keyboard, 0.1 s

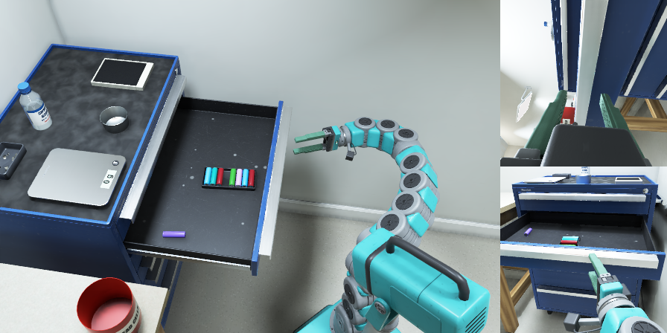R 153 1103 979, -97 0 -26, 0 100 0, 46. Camera 1926, 0 78 63, 100 0 0

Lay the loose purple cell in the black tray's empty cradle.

> a1 r3
